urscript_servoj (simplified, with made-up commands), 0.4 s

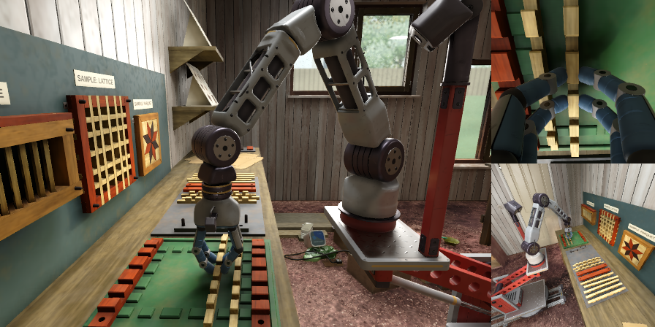R joints -33 30 111 0 39 34, 719 276 906, 0 0 -100, 100 -2 0, 9, tips 18 -12 146, 18 12 146, -18 12 146, -18 -12 146. Torso joints 395. Camera 657 808 1245, 1 -97 -23, -100 -1 0
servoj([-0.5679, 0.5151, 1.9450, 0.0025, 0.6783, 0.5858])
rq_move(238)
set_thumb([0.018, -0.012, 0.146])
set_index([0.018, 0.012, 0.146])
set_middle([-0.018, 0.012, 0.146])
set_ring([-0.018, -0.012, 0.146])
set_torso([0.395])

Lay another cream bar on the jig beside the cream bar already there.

servoj([-0.5651, 0.5261, 1.9583, 0.0147, 0.6500, 0.5645])
rq_move(255)
set_thumb([0.018, -0.003, 0.142])
set_index([0.018, -0.001, 0.141])
set_middle([-0.018, 0.000, 0.141])
set_ring([-0.018, 0.001, 0.140])
